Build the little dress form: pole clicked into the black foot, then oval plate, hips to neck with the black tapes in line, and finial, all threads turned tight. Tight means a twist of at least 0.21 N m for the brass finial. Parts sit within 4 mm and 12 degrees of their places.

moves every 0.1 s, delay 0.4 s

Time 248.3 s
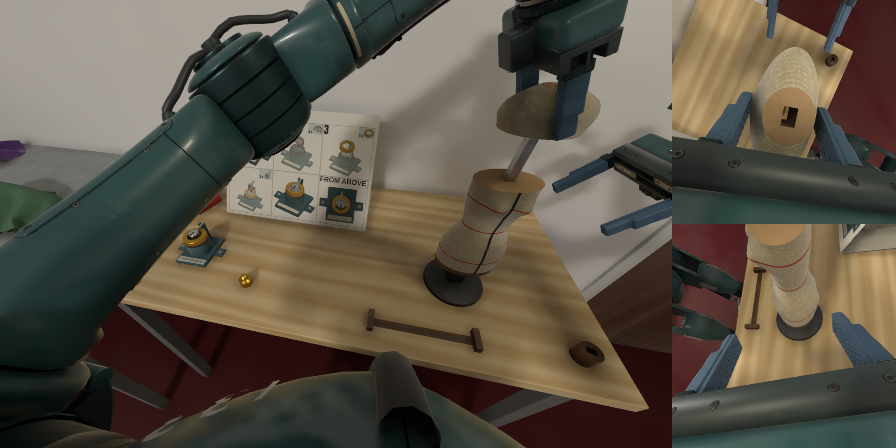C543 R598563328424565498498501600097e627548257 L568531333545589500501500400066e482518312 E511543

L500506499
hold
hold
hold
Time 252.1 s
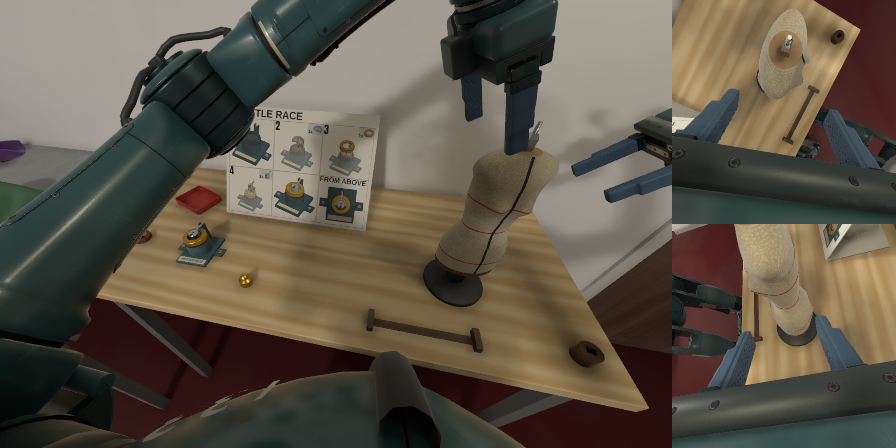C543 R596548330425565510519507598065e628542257 L546531327540591503509499400092e460521320 E511543

R497465504496518501500 L463507468499505497500
R497468504496518501500 L466508469500506496500
R498472503496518501500 L473507475500506497500
R498475503497518501500 L482505483499505498500
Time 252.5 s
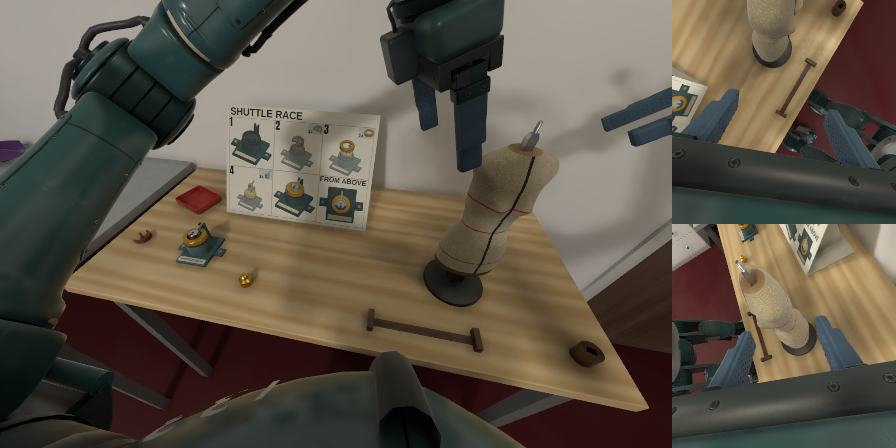C543 R594530332429566525544514589065e628535257 L528531315539592504511499401092e441520321 E511543

R499478502497518501500 L491502491499503498500
R500480501497519501500 L496501496
R500483500497519500500
R501486499497518500500
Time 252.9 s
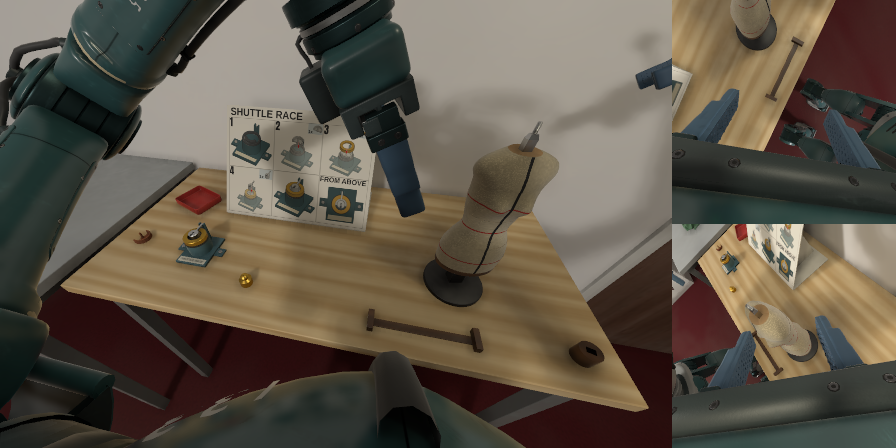C543 R593516334437567539566520573065e628529256 L515534303544590501503500400092e429524321 E511543

R501490499497518500500
R502493498498518501500
R502496497498518500500
R502499496497519500500e502494491
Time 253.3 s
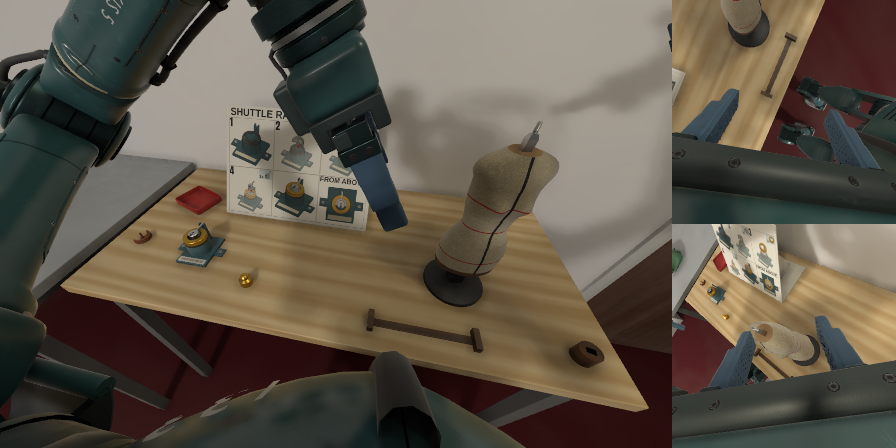C543 R593508334449568553583523551065e628525254 L513535302545589500501499400092e428525321 E511543

R502503495497519500500e503496489
R503506494497518500500
R504509493497518500500
R504511493497518500500
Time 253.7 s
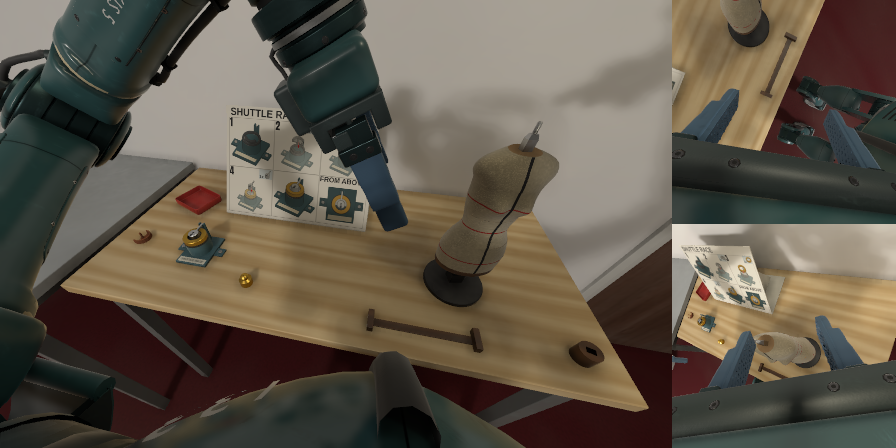C543 R593505333465570562594524525065e629522250 L513535302545589500501499400092e428525321 E511543

R504514492497518499500
R504517491497518499500
R505520490496519500500
R506523489496519500500
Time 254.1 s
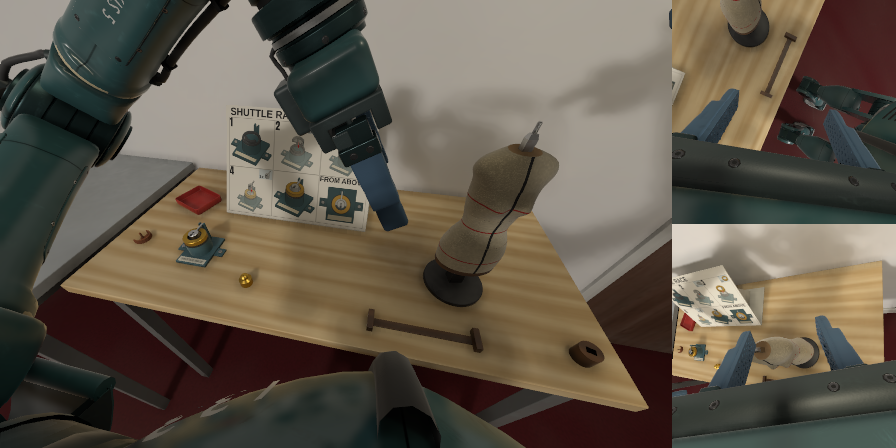C543 R595508331483572567597525498065e630522247 L513535302545589499501499400092e428525321 E511543

R505526488496518499500
R505527487496518499500
R506530487496518500500
R506532487496518500500
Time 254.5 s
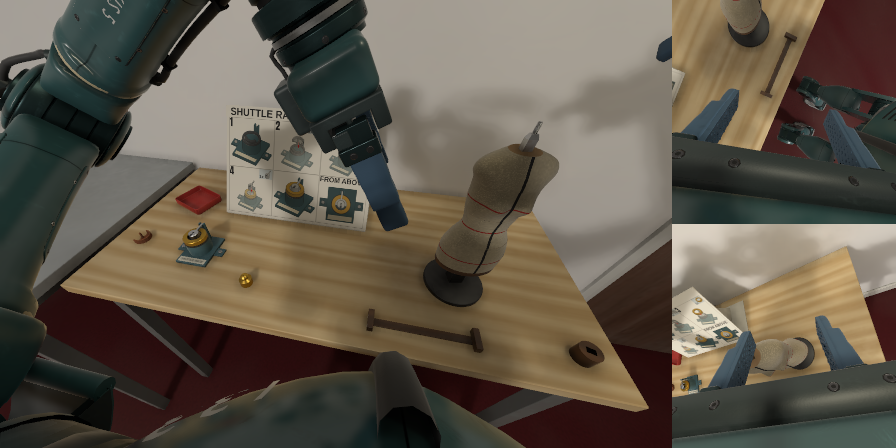C543 R597516327502576565592524470065e631523244 L513535302545589500501499400092e428525321 E511543

R506534486495518500500
R506536485495518500500
R506538484495518500500e501504496
R506539483494518501500
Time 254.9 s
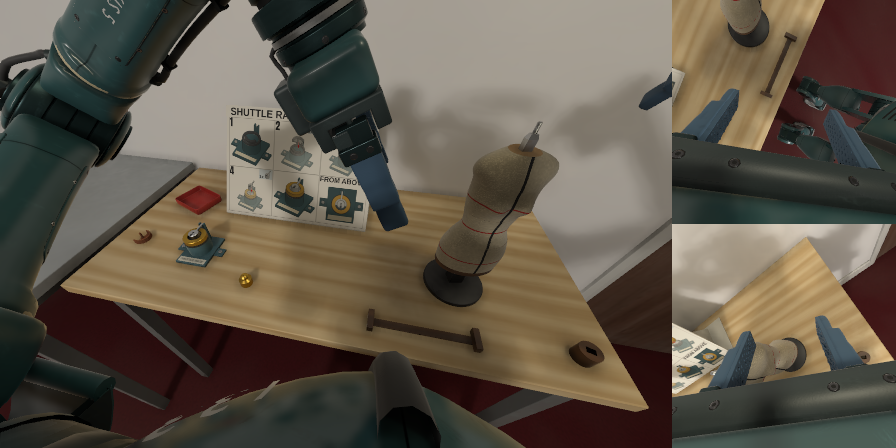C543 R599528321519579559581521445065e632526242 L513535302545589500501499400092e428525321 E511543

R505540483494518501500
R505543483494518501500
R505544482494518501500
R505544482495518501500
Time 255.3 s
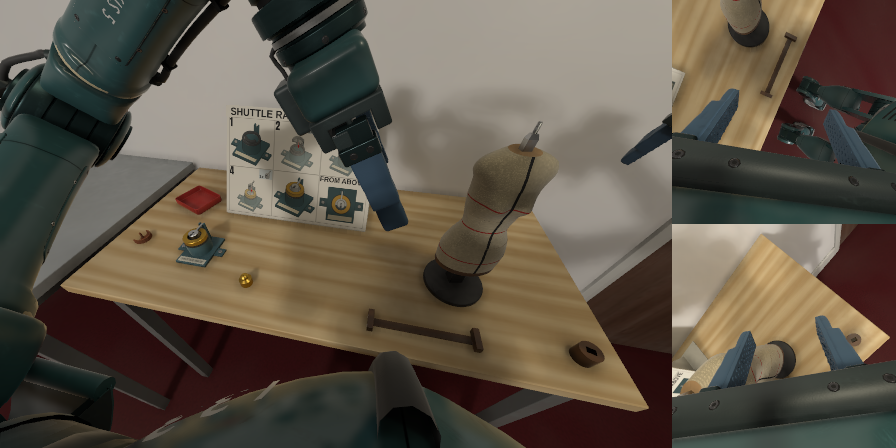C543 R602544314533582546563517424065e633528240 L513535302545589500501499400092e428525321 E511543

R505546482495518502500
R505547482494517502500
R505546482494517503500
R504547481494517503500
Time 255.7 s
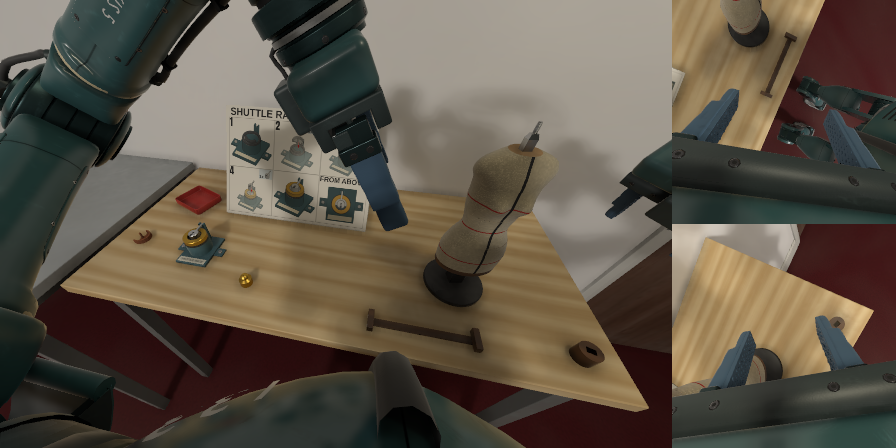C543 R604563307542586529540511409065e634533240 L513535302545589500501499400092e428525321 E511543

R504547482495514502500e501509497
R505546483496510502500
R504537486498506501500
R502525491
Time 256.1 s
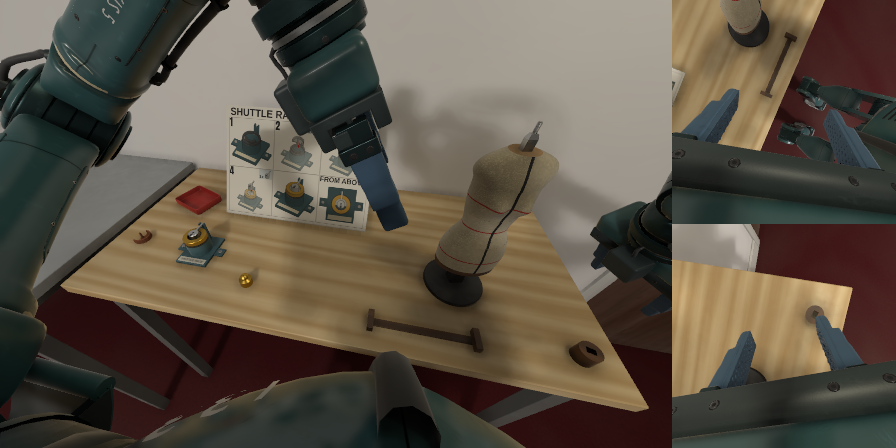C543 R606583299543589510515504401065e634539239 L513535302545589500501499400092e428525321 E511543

R501514496
R500505498
R500501499
hold
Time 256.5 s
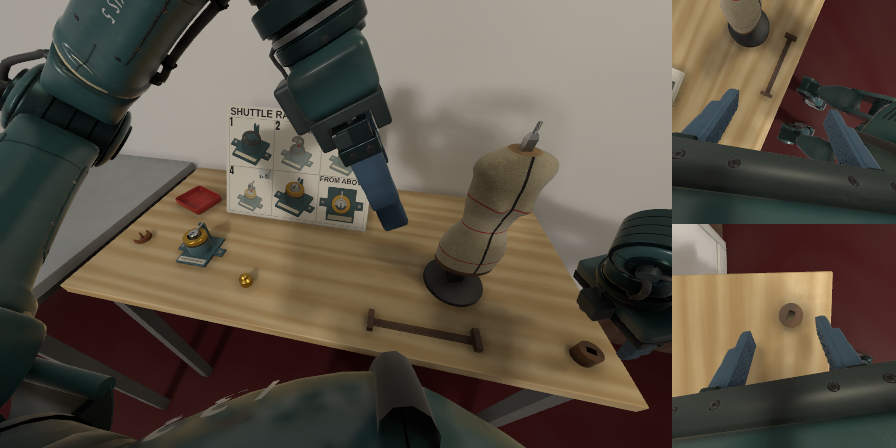C543 R608600292542591500501499400065e634543236 L513535302545589500501499400092e428525321 E511543

hold
R503507500
R505515500
R508524500501500500500
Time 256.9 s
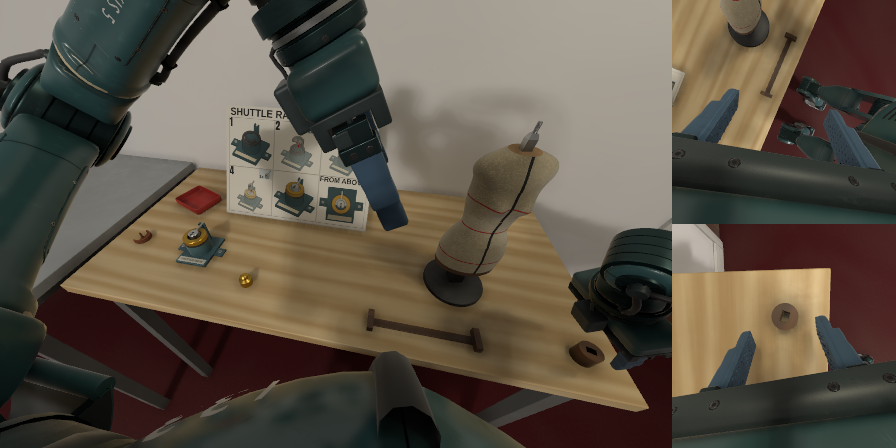C543 R608603292542591500501499400065e634543236 L513535302545589500501499400092e428525321 E511543

R509528500
R509527499
R507521500500499500500
R504515500
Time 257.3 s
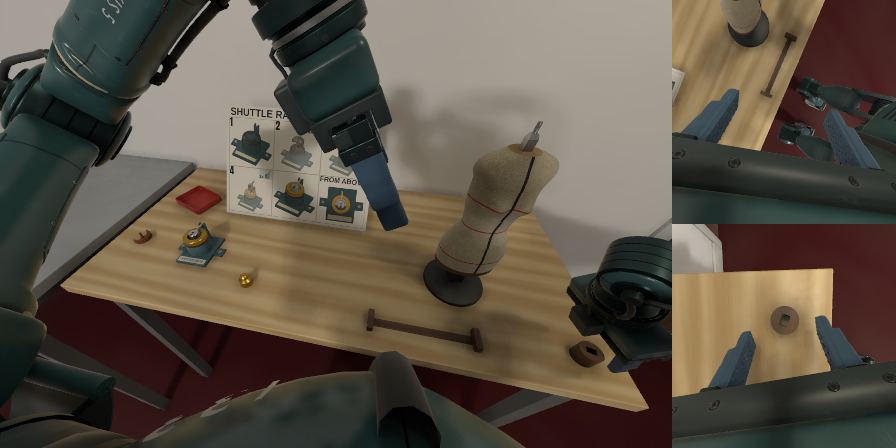C543 R610609292542591501501500400065e634544235 L513535302545589500501499400092e428525321 E511543

R502509500
R501504500
hold
hold
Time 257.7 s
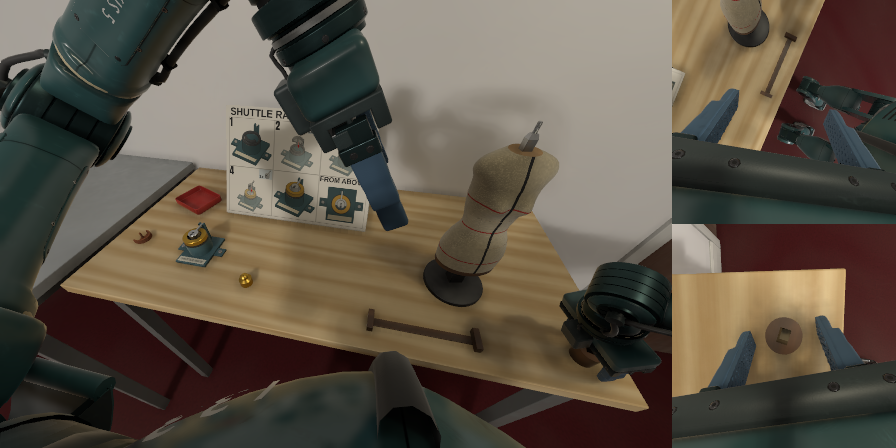C543 R613618292542591501502500400065e634547234 L513535302545589500501499400092e428525321 E511543

R500499500500500500460
R500500500500500500460
R500500500500500500460
R500500500500500500460
R500500500500500500460
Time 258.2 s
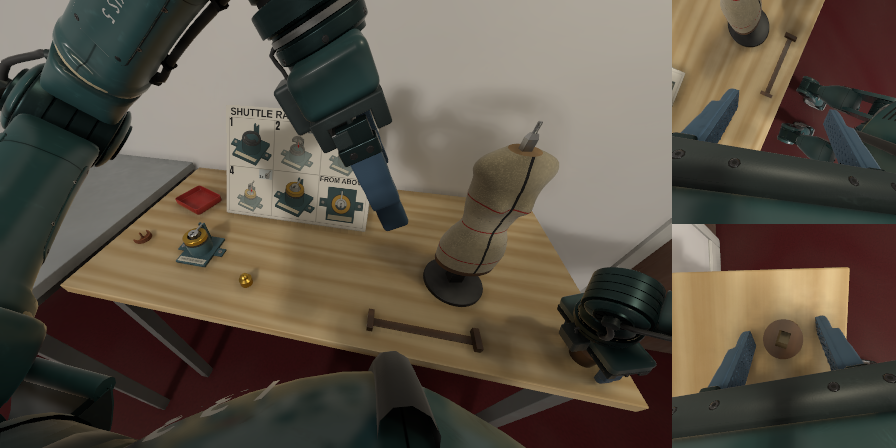C543 R613619292542591501502500400065e634547234 L513535302545589500501499400092e428525321 E511543

R500500501500500500464
hold
R500500500
hold
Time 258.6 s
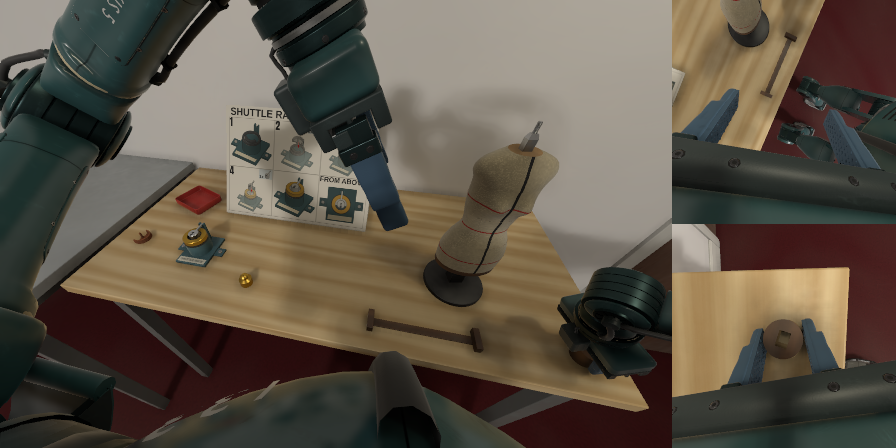C543 R613619292542591501502500400035e634547234 L513535302545589500501499400092e428525321 E511543

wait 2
R500493500
R499483500
R496470500
R491459500500500501500
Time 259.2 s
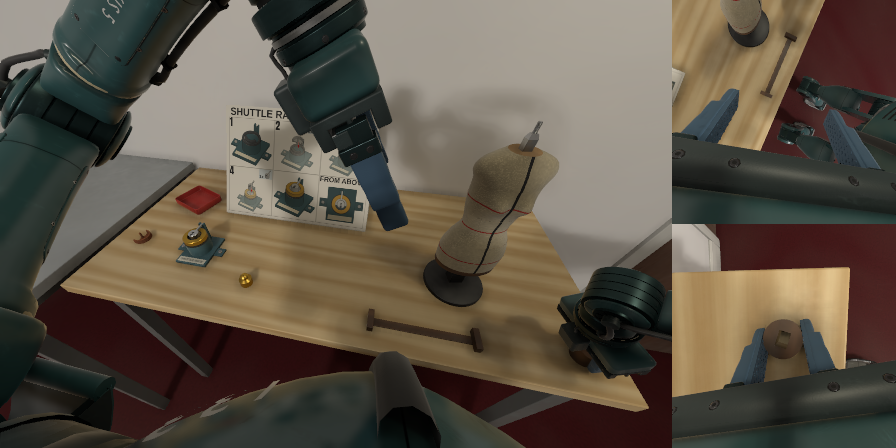C543 R613619292542591501502500400035e634547235 L513535302545589500501499400092e428525321 E511543

R484453501500499501500e500487505
R478451502500497500500
R474451503500495500500
R472452503499495500500
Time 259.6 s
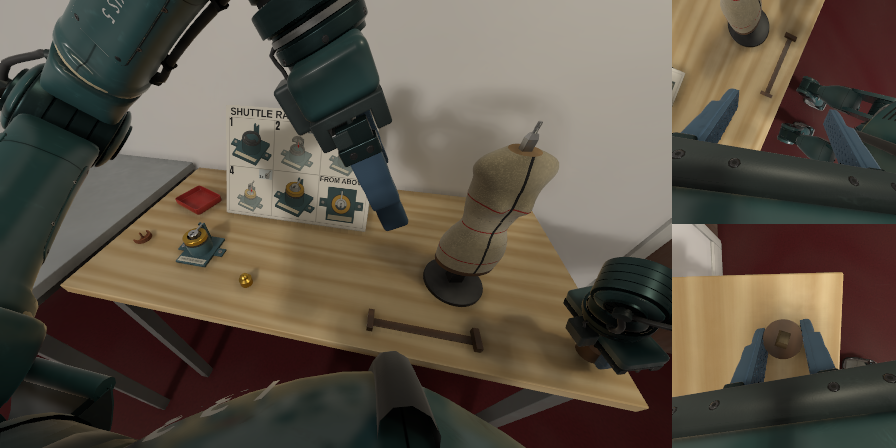C543 R612610292542591501502500400035e635544233 L513535302545589500501499400092e428525321 E511543

R471453504499495500500e494481527 Le499500500
R470453505500495500500e491471528
R471453505500495500500e488461525
R471454506499495500500e485456523
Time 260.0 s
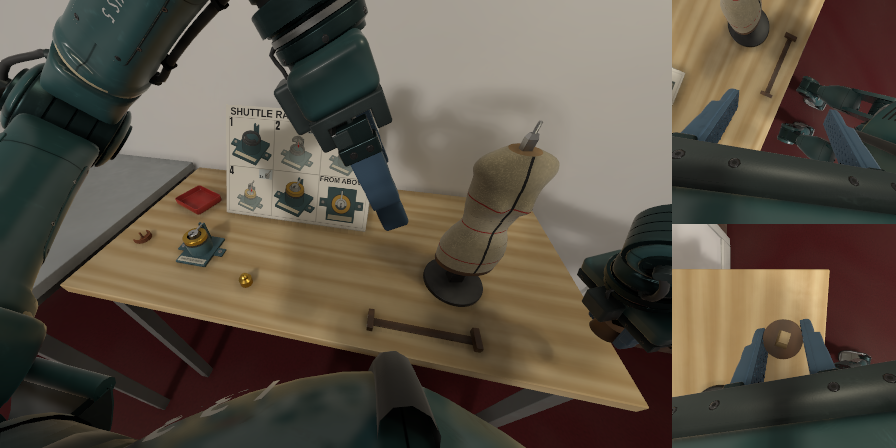C543 R603589292541591504507501400035e634539240 L513535302545589500501499400092e428525321 E511543

R471454508499494500500e482453519
R470454509500494500500e478450514
R471454510500494501500e475449508
R471454513500494501500e472449504
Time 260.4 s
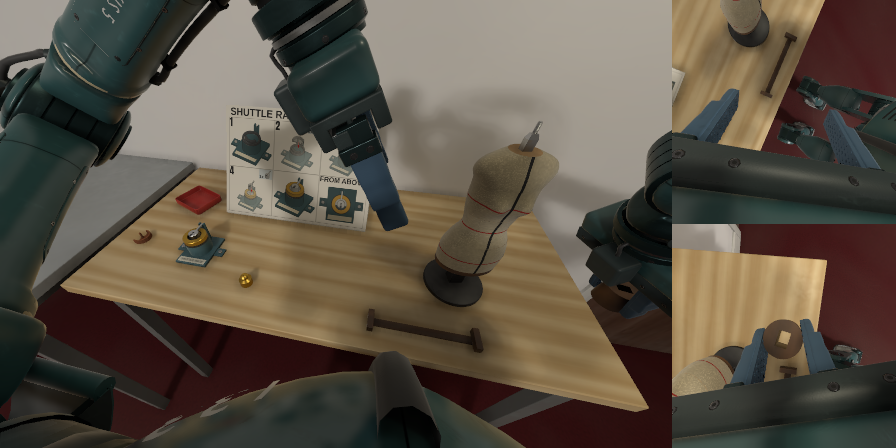C543 R590568294542591507515501401035e629523250 L513535302545589500501499400092e428525321 E511543

R472454516501493500500e468451501
R473456520501492500500e465454498
R476458525500491500500e464459497
R480461532501490500500e466469502
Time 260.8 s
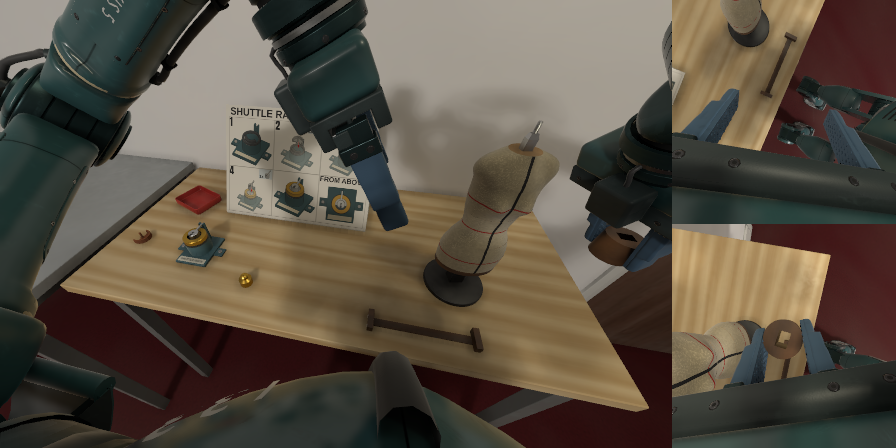C543 R578549298541591510524500403035e618502255 L513535302545589500501499400092e428525321 E511543

R486470539501489500500e474485511
R493479541501489500500e482497517
R499489534501491500500e490502515
R501495522501494500500e495502509
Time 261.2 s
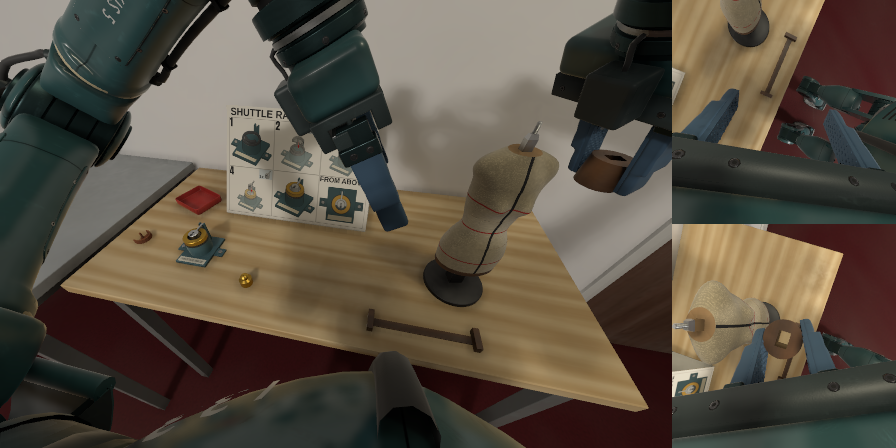C543 R567530308540591515535500406035e603484255 L513535302545589500501499400092e428525321 E511543

R501499510
R501500503500499500500
hold
hold
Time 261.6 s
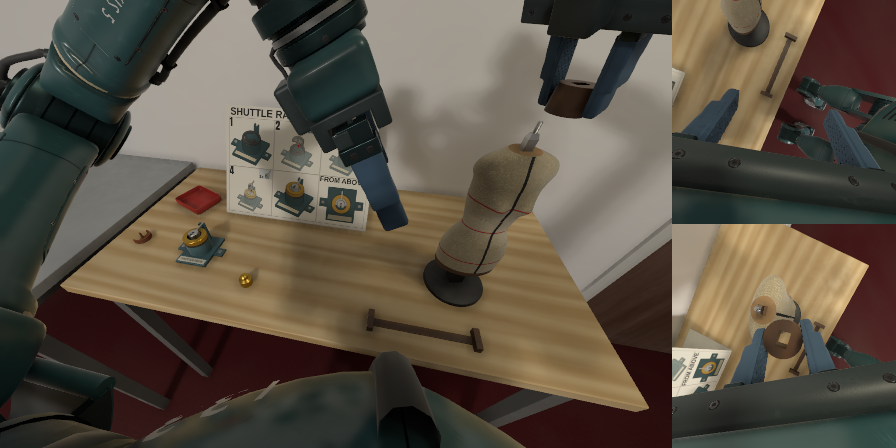C543 R564522323537591520548500412035e597484261 L513535302545589500501499400092e428525320 E511543

hold
hold
hold
hold
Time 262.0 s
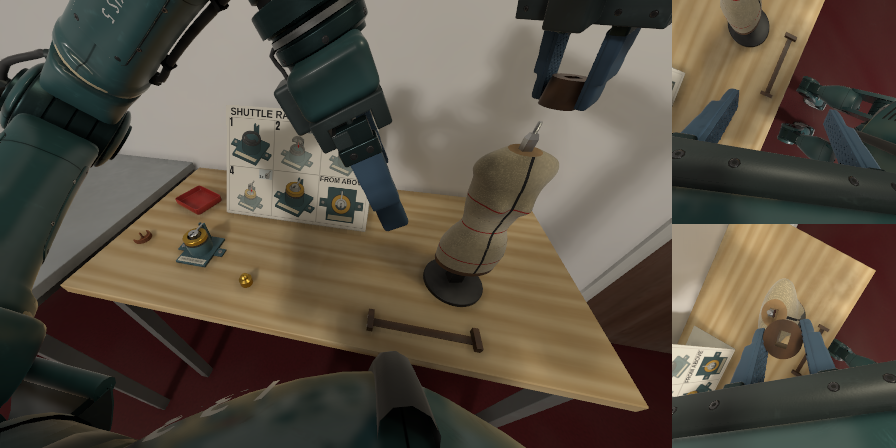C543 R564521325536591521550500413035e597484261 L513535302545589500501499400092e428525321 E511543

hold
R502501503
R504502508
R507503513
R509505516500499499500
R509507514
R506510511
R504510506
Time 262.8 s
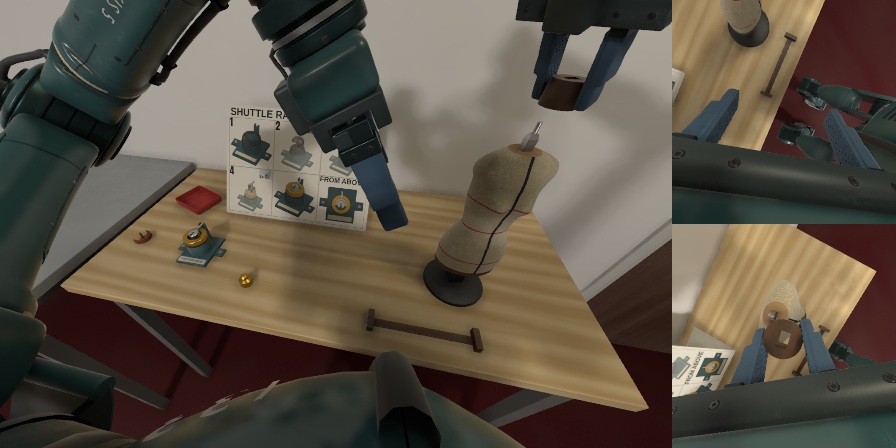C543 R565522327536591521549500413035e597485263 L513535302545589500501499400092e428525321 E511543

R501510502
R500507500
R500505500
R500507500
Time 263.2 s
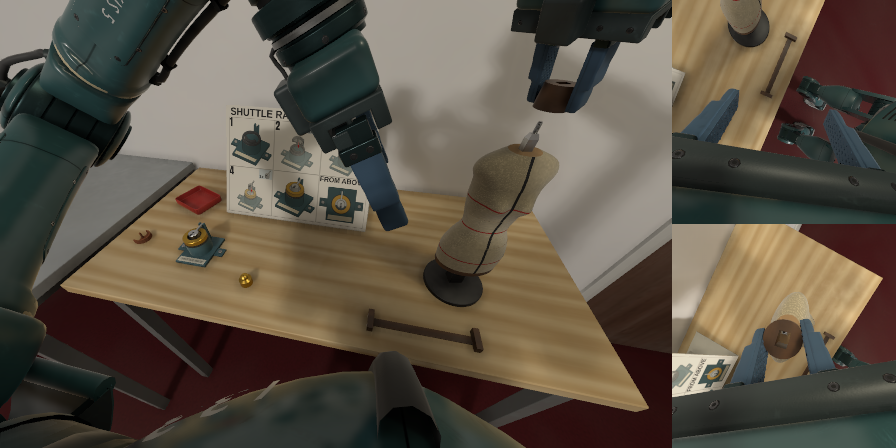C543 R568525332537590521550500414035e597487265 L513535302545589500501499400092e428525321 E511543

R500510500
R500512500
R500513500
R500513500
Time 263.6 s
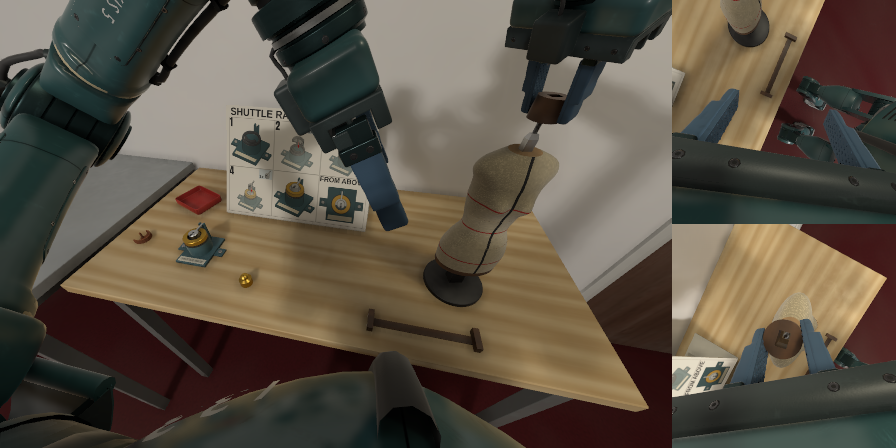C543 R569529333537590521550500414035e598488265 L513535302545589500501499400092e428525321 E511543

R500513500
R500513500
R500511500
R500507500
